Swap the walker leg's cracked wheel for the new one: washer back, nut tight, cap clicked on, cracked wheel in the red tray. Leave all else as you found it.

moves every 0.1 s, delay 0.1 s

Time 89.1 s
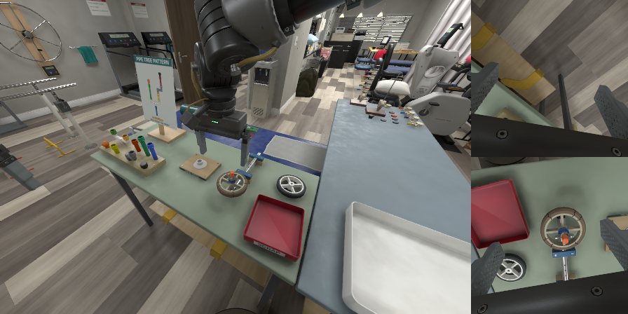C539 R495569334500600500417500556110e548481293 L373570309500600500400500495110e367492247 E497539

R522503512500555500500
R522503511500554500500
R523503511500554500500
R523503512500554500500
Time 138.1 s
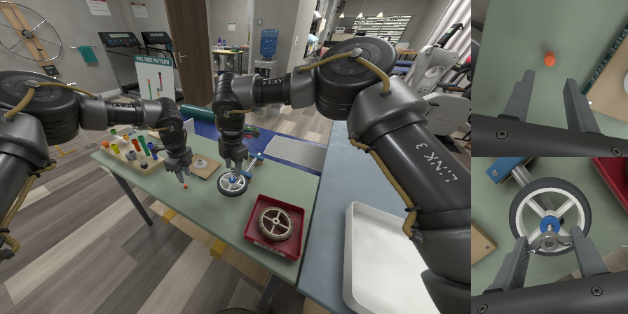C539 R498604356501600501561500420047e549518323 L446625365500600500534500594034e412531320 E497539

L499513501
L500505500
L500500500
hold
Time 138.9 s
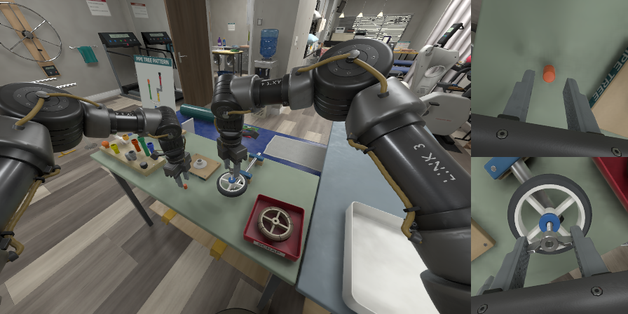C539 R498605356500600500561500420047e549519324 L446631366500600500534500594034e412535321 E497539

R500509501 L500515500
R500509500 L501508499
R500511500 L501503499
R500514500
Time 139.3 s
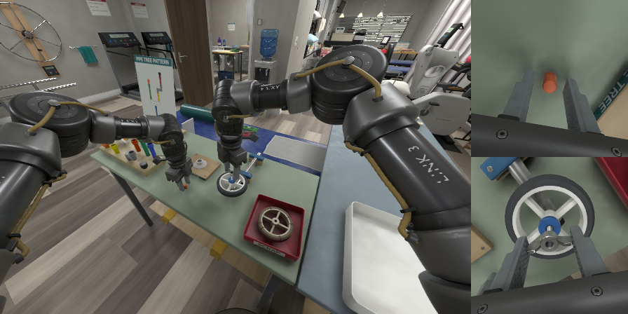C539 R498608356500600500561500420047e549521324 L446635365500600500534500594034e412538321 E497539

R500512500
R500507500
hold
hold
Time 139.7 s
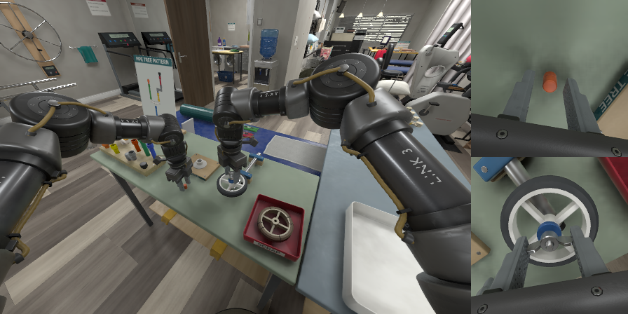C539 R498612356500600500561500420047e549524325 L446635365500600500534500594034e412538322 E497539

hold
L499500501500500500494
L499500502
L500500501500500500466
hold
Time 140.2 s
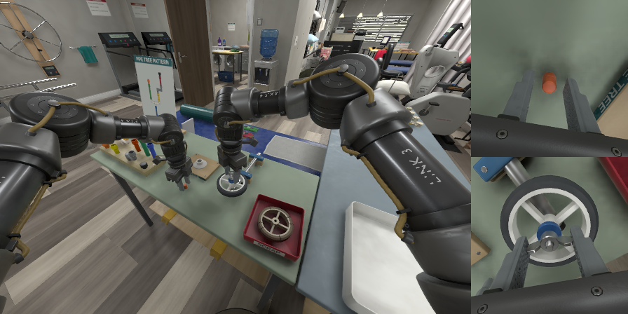C539 R498612356500600500561500420047e549524325 L446635366500600500534500594034e412538321 E497539

L500500500
hold
hold
hold
R500501501501503500500 L500494500
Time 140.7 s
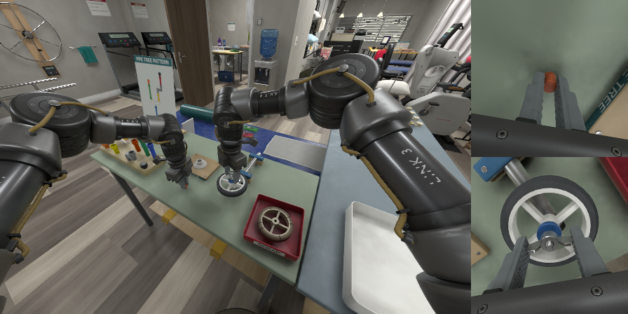C539 R498612356500600500561500420047e549524325 L446635366500600500534500594014e412538322 E497539

R500501501501508500500 L500483500
R500501501500518500500 L500469500
R500501501500530500500 L500457498
R500501501500542500500e500501500 L497451494e495465488
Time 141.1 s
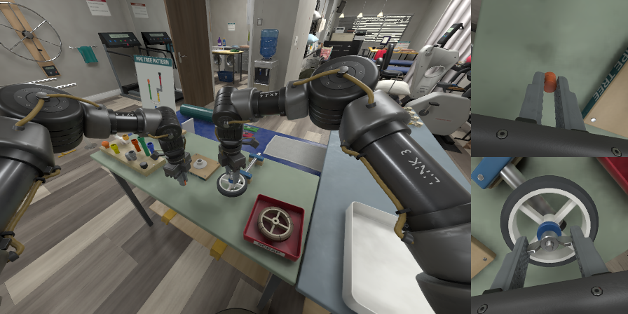C539 R498612356500600500547500412047e549525326 L446627366500600500534500594014e411534320 E497539

R500501501500550500500 L494451486499499500500e489463484
R500501501500544500500 L491454480499498500500
R500501501500525500500 L489459476499497500500
R500500501500509500515 L490467478
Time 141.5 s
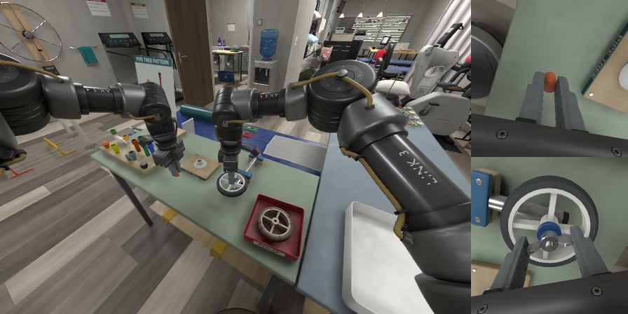C539 R498612356500600500490500400047e550527327 L443607359500600500532500595014e405518313 E497539

L492476483500498500500
L496485490
L498493496
hold
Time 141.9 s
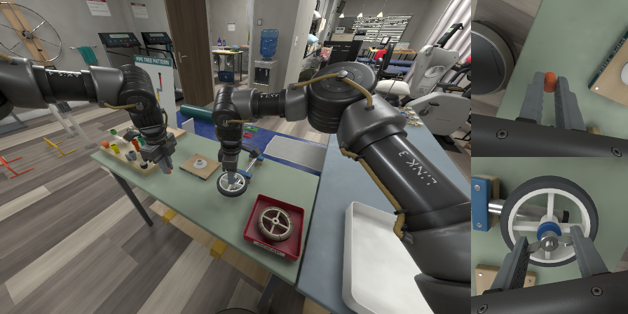C539 R498612356500600500489500401047e550527327 L440599354500600501530499595014e401513309 E497539

hold
hold
hold
hold
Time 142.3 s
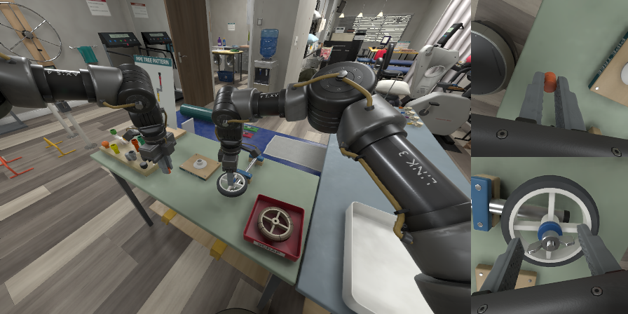C539 R498612356500600500489500401062e550527326 L440600354500600500530500595014e401514309 E497539

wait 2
R486499504500498500500 L494500499
R475500510500495500500 L489500499
R476500521500493500500 L486500499
R490501531500492500500 L487500500
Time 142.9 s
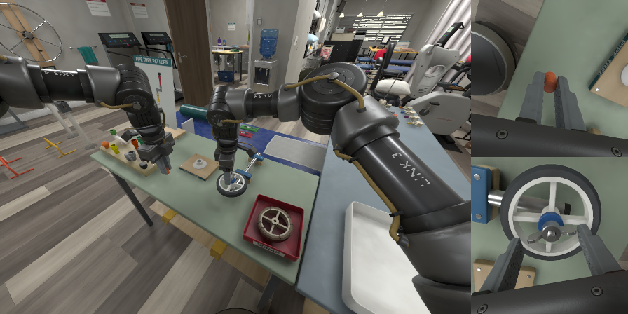C539 R493612358500600500491500400062e543528325 L438600354500600500530500595014e399514308 E497539

R507500533501491500500 L493500500
R520500527501491500500
R529499512501491500500e520492504
R532499500500491500500
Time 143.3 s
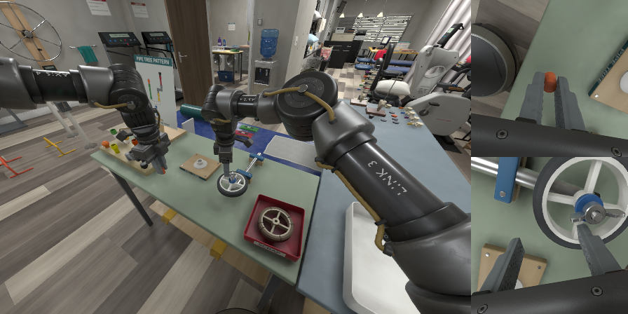C539 R494612369500600500503500400062e536530324 L435600353500600500530500595014e397514307 E497539

R525500486500491500500
R515500477500491500500
R497500472500491500500
R482499475500491500500
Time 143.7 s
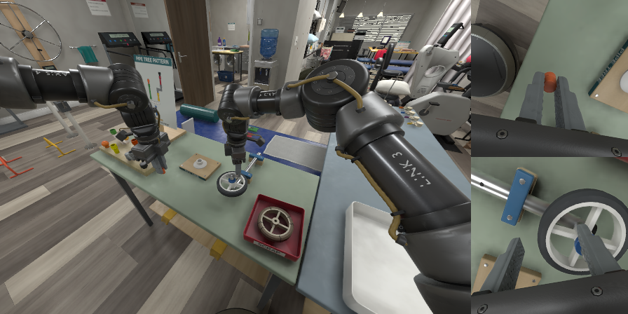C539 R503612364500600500516500401062e550525326 L435600353500600500530500595014e397514307 E497539

R468500483500491500500
R463500494500491500500
R468501508499491500500
R479501519500491500500
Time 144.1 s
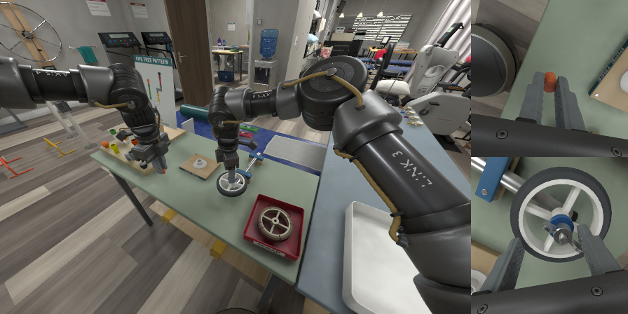C539 R492612360500600500529500404062e539526323 L435599354500600500530500595014e397514307 E497539

R496500526500491500500
R511500526501491500500
R525500518501492500500
R531500507500492500500
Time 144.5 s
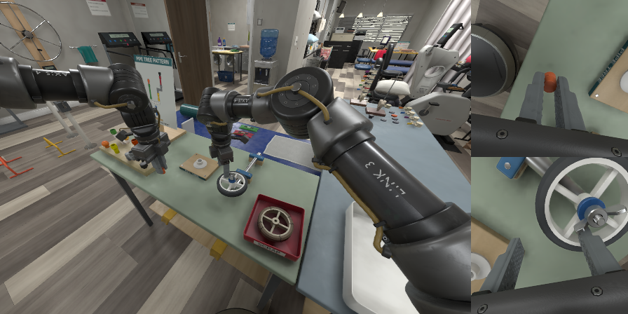C539 R491612368500600500540500408062e535528323 L436600354500600500530500595014e398514307 E497539

R528500492500491500500e534485506
R518500480500490500500e531483503
R501499471500491500500
R486499469500491500500
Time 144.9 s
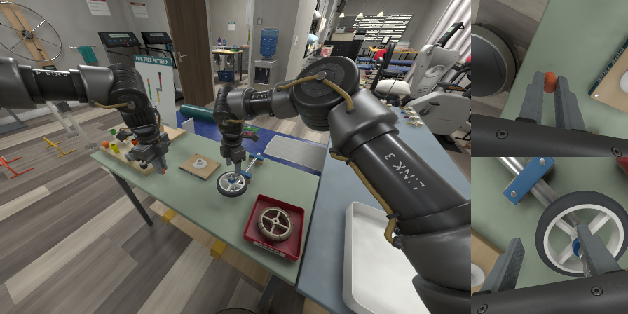C539 R500613365500600500551500414062e545523324 L435600353500600500530500595014e397514307 E497539

R472499476500491500500
R466500486500491500500
R469501502500491500500
R477501515500491500500
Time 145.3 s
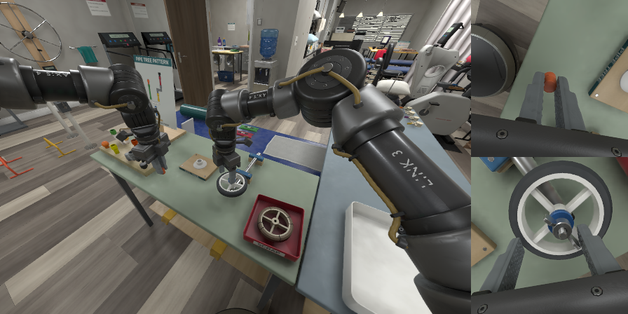C539 R490613357500600500561500420062e538523322 L435600354500600500530500595014e397514307 E497539

R492501526500491500500
R506500529500491500500
R520500523500491500500
R528500513500491500500
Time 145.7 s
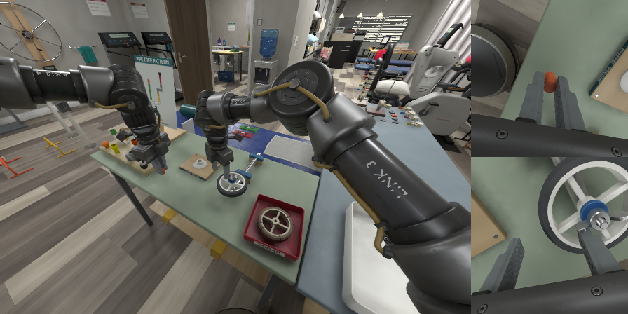C539 R487613365501600500569499427062e531526321 L436600354500600500530500595014e398514307 E497539

R528500497500492500500e533492508
R522500482500491500500
R507499470501491500500
R493499466500491500500
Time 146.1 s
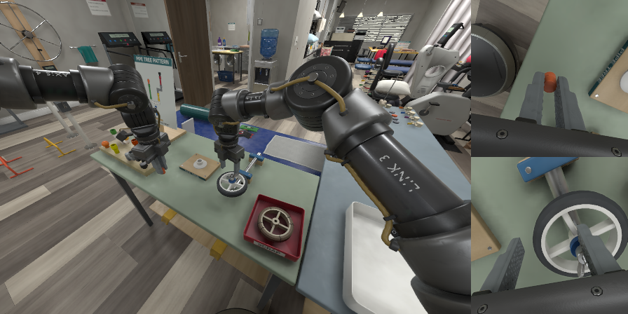C539 R496613365500600500577500436061e541524323 L435600353500600500530500595014e397514307 E497539

R478499470500491500500
R470500479499491500500
R469500496500491500500
R476500512500491500500
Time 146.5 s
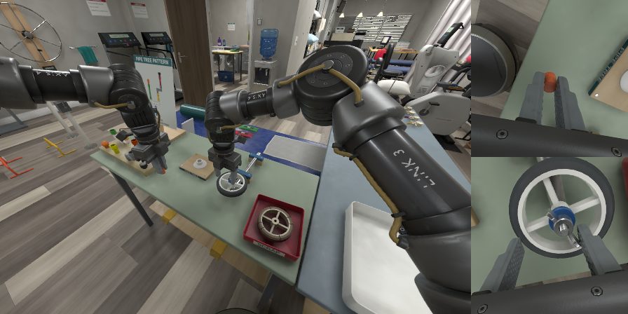C539 R489613354500600500585500447062e537522322 L435600354500600500530500595014e397514307 E497539

R489500524500491500500
R501500530500491500500
R515501526500491500500e501510504
R524501517500491500500
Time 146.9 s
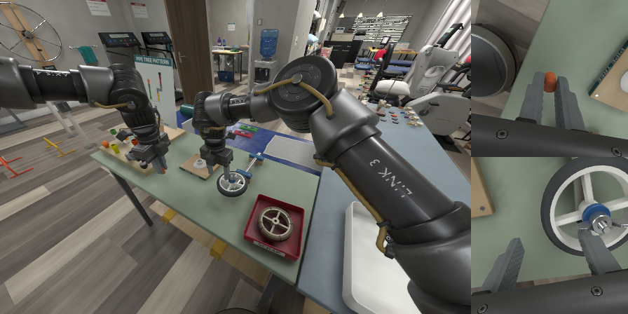C539 R486613363501600500591499458062e531526321 L436600354500600500530500595014e397514307 E497539

R528501501500491500500
R524500485500491500500
R513499471501491500500
R500499464500491500500
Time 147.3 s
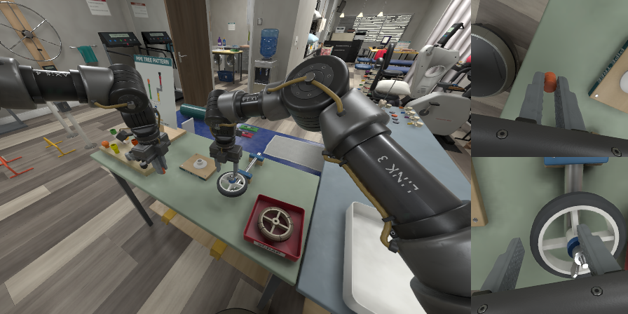C539 R494613363500600500595500468062e539523322 L435600353500600500530500595014e397514307 E497539

R486499466500491500500
R476500475500491500500
R472500491500491500500
R475500507499491500500
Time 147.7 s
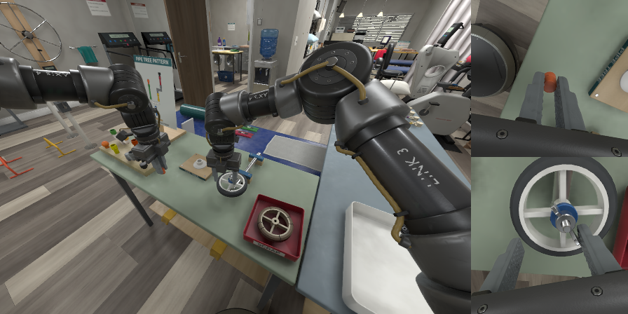C539 R490613352500600501598500480062e541520322 L435600354500600500530500595014e397514307 E497539

R484500522499491500500
R494500530500491500500
R509500529500491500500e496510502
R520500520500491500500
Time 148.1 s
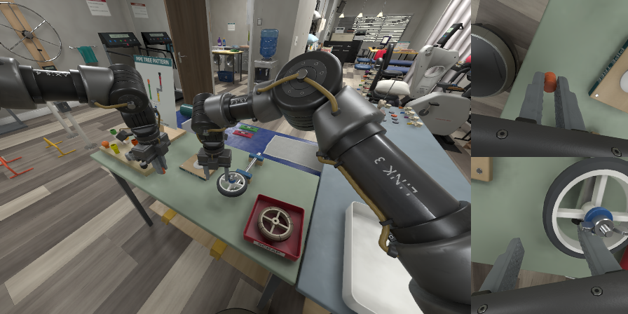C539 R484613358501600500600499492062e532523320 L435600354500600500530500595014e397514307 E497539

R528501504500492500500
R527501489501492501500
R519500478501492500500
R510499475500493500500
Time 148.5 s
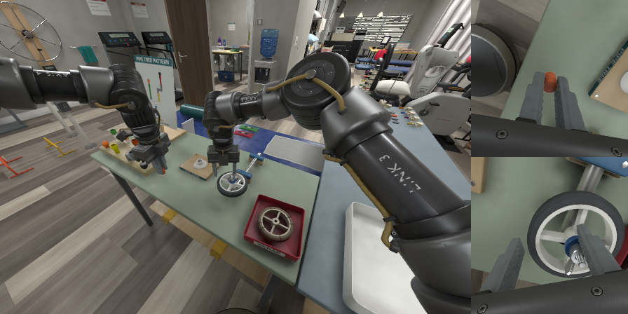C539 R493614360500600500600500505062e542521322 L435600353500600500530500595014e397514307 E497539

R502499481
hold
hold
R501500500500500500500
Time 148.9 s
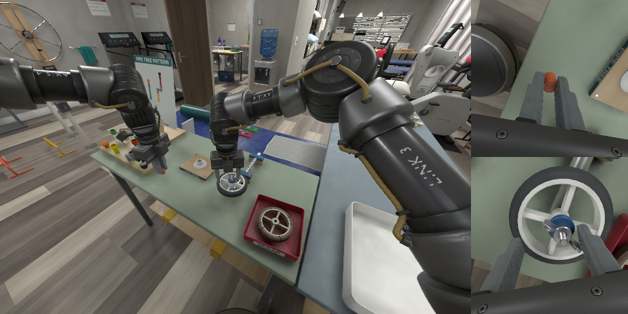C539 R495614354500600500600500510062e545520323 L435600354500600500530500595014e397514307 E497539

hold
hold
R504500502500502500500
R508500504500504500500
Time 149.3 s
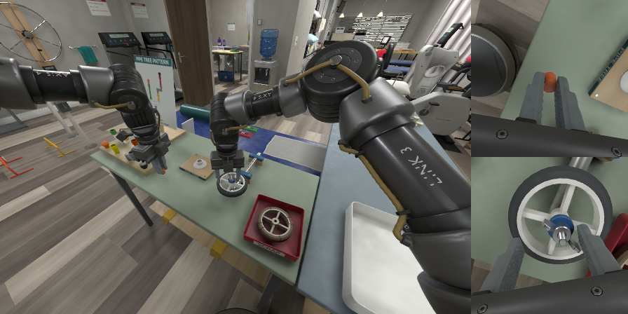C539 R495614354500600500600500510062e545520323 L435600354500600500530500595014e397514307 E497539

R510500506500505500500
R509500505500504500500
R505500503500503500500
hold
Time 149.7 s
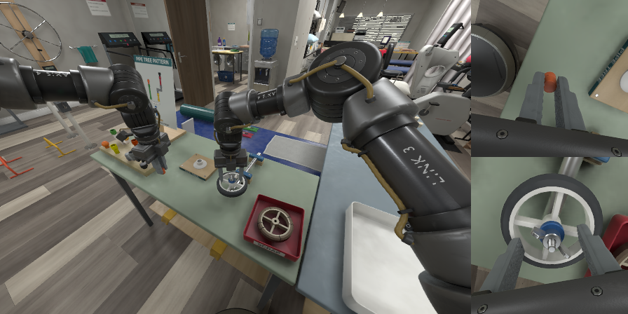C539 R498614356500600500600500504062e547520323 L435600353500600500530500595014e397514307 E497539

hold
R500500500500500500494
R500500500500500500460
R500500500500500500460
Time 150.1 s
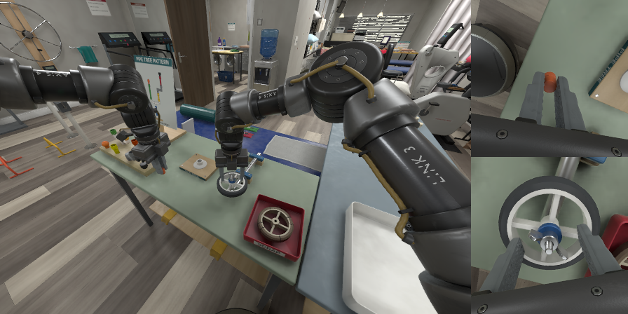C539 R498614356500600500600500503058e547520323 L435600354500600500530500595014e397514307 E497539

R499500500500500500460
R500499500500500500471
hold
hold
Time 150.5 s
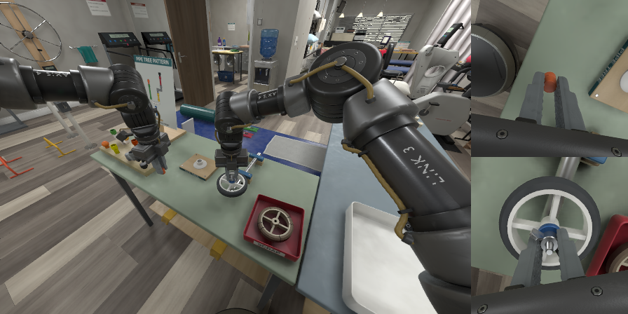C539 R498614356500600500600500503018e547520323 L435600353500600500530500595014e397514307 E497539

R500500500500501500500
R500500500500508500500
R500500500500518500500
R500500500500528500500
R500499500500533500500
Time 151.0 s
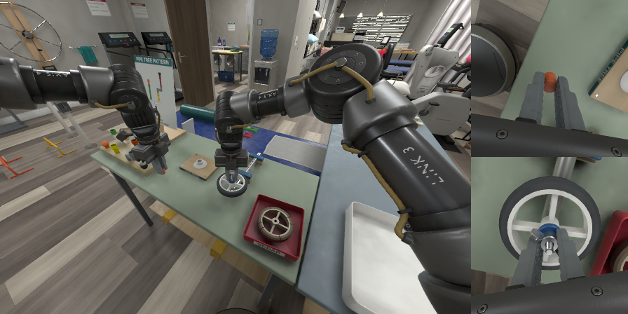C539 R498614356500600500599500488018e548522324 L435600354500600500530500595014e397514307 E497539

R500500500500490500500
hold
hold
hold
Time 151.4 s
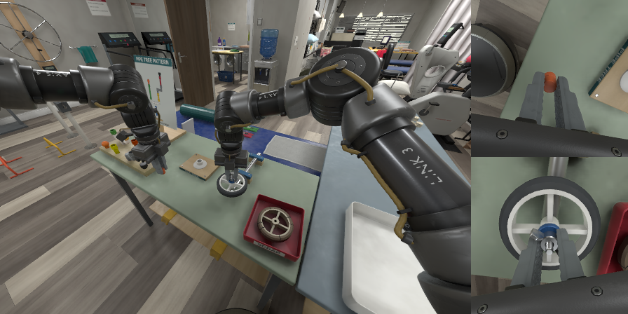C539 R498614356500600500600500490018e548522324 L435600354500600500530500595014e397514307 E497539

hold
R500500500500509500500
R500500500500518500500
R500500500500516500500
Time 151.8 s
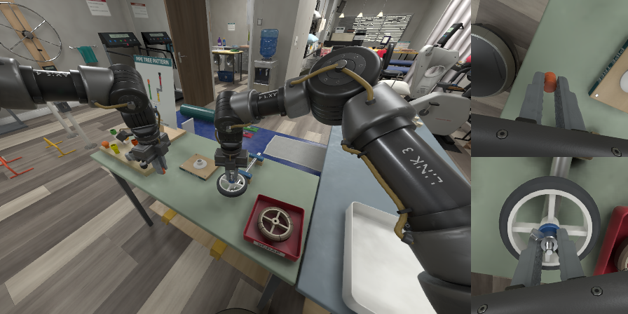C539 R498614356500600500599500484018e548522325 L435600354500600500530500595014e397514307 E497539

hold
hold
hold
R500500500500510500500
